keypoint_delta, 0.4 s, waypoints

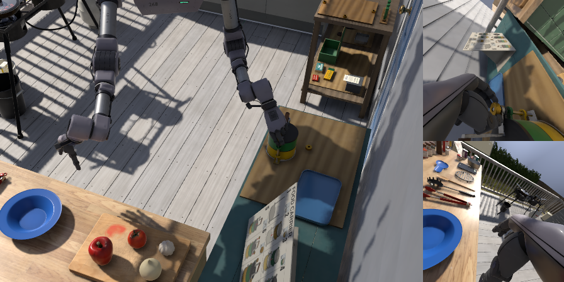R -505 1239 1134, -1 99 -13, -64 9 76, 96, tips 15 -12 123, 26 105 124, 5 106 125, -16 106 122, -40 102 103. L 288 1349 1350, 42 91 -3, -7 7 100, 23, tips 16 -31 124, 22 -69 125, 5 -68 125, -12 -41 58, -27 -38 53. Base. Camera 1500, 0 71 70, 100 -1 0

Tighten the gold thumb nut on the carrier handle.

R499500500t500500500i500500500 L515500457434502563504501592t500502500i500497500m500499500r500500500l500500500
